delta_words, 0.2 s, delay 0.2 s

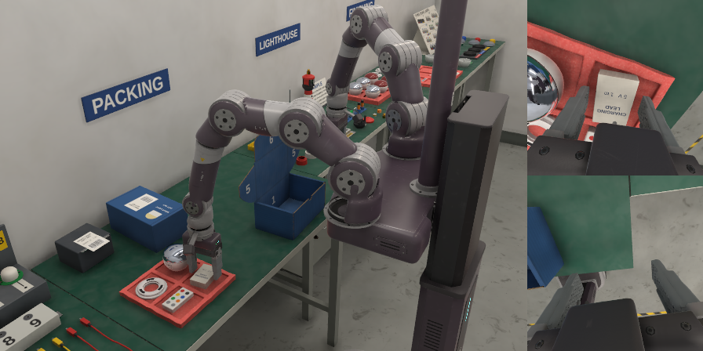R 230 747 1604, 0 100 1, 52 -1 85, 94. L -191 873 1089, 0 100 0, 91 0 -42, 68. Base. Camera 911, -2 47 88, 100 3 0

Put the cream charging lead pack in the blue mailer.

R right 0 L right 1 down 8 tipaway 0 B500500500
